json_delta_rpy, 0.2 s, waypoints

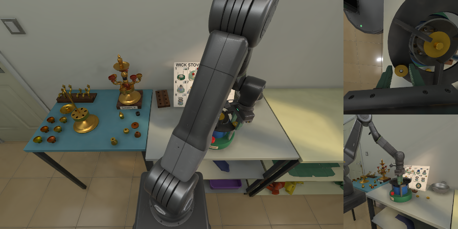R 388 -315 972, -1 0 -100, 98 19 0, 38. Base. Head 0 48. Camera -90 -2 1575, 67 0 -74, 0 -100 0

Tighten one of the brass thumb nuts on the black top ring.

{"arm": {"position": {"x": 0.1, "y": -0.8, "z": 0.7}, "rotation": {"roll": 0.0, "pitch": -0.5, "yaw": 10.0}}, "base": {"forward": 0.1, "left": 0.3, "turn_left": 0.0}, "head": {"pan": 0.0, "tilt": -0.2}}
